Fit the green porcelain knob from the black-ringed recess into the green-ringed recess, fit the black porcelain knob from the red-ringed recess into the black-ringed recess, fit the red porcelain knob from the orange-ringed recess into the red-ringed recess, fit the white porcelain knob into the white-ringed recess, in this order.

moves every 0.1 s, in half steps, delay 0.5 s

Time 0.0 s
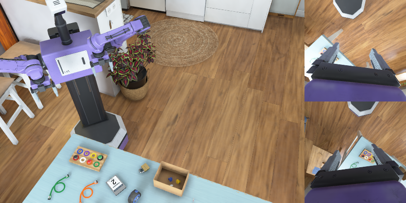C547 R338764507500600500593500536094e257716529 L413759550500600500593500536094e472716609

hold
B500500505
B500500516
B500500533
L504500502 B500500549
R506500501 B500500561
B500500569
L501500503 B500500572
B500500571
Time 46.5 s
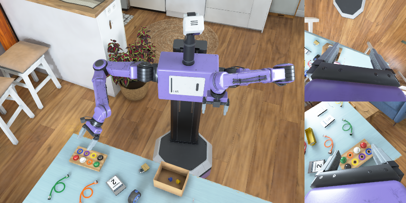C547 R386808457444567451434500575094e407764567 L563759465500600500599500484094e644716486

hold
hold
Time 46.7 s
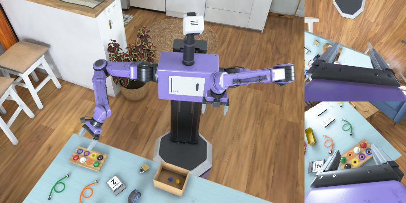C547 R386808457444567451434500575094e407764567 L563759465500600500599500484094e644716486

done
